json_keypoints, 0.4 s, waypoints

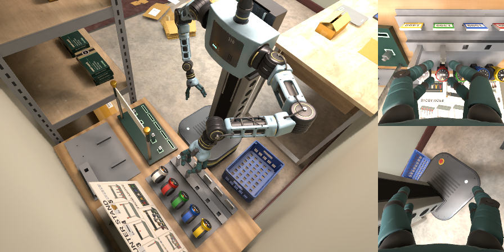R 63 -167 562, 6 61 -79, 63 -64 -45, 112, tips 19 -66 131, 19 66 131, -19 66 131, -19 -66 131. L 560 324 971, 42 0 -91, -1 100 0, 27, tips 19 22 131, 19 -21 131, -19 -21 131, -19 21 131. Base. Camera 860 562 1880, -39 -36 -85, -78 62 9
{"right": {"points": [56.0, -240.4, 657.2, 21.5, -125.2, 591.7, 103.9, -209.3, 532.7], "thumb": [18.6, -66.0, 131.1], "index": [18.6, 65.9, 131.1], "middle": [-18.6, 65.9, 131.1], "ring": [-18.6, -65.9, 131.1]}, "left": {"points": [509.7, 323.2, 1080.3, 559.6, 347.0, 971.3, 560.1, 300.2, 971.3], "thumb": [18.9, 21.7, 130.7], "index": [18.6, -21.3, 130.9], "middle": [-18.6, -20.9, 131.2], "ring": [-18.6, 21.1, 131.0]}, "base": [0.0, 0.0, 0.000]}

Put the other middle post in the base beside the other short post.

{"right": {"points": [55.9, -240.7, 657.1, 21.4, -125.5, 591.6, 103.9, -209.7, 532.7], "thumb": [18.6, -65.8, 131.2], "index": [18.6, 65.7, 131.2], "middle": [-18.6, 65.7, 131.2], "ring": [-18.6, -65.7, 131.2]}, "left": {"points": [520.2, 327.3, 1053.8, 570.0, 351.9, 944.8, 570.7, 304.7, 944.7], "thumb": [18.9, 20.9, 130.3], "index": [18.6, -21.6, 130.3], "middle": [-18.6, -21.2, 131.3], "ring": [-18.6, 21.3, 130.7]}, "base": [0.2, 0.0, 0.000]}
